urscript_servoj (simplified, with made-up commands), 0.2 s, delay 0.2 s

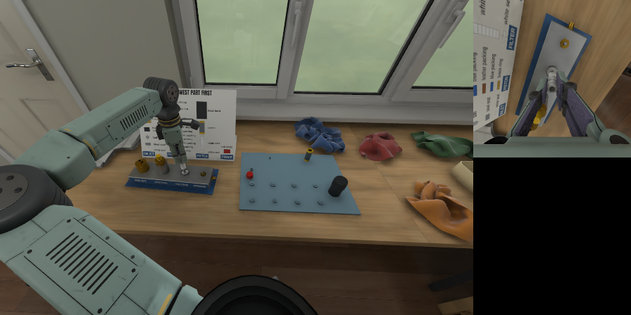R joints -83 104 89 91 76 90 53, 665 322 856, 0 0 -100, -88 -47 0, 15. Torso joints 586. Base. Camera 236 18 1319, 70 16 -69, 22 -98 0
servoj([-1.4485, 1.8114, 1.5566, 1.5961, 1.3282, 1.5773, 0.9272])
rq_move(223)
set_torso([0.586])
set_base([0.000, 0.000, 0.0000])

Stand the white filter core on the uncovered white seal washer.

servoj([-1.4491, 1.7897, 1.5790, 1.6085, 1.3507, 1.5530, 0.9208])
rq_move(240)
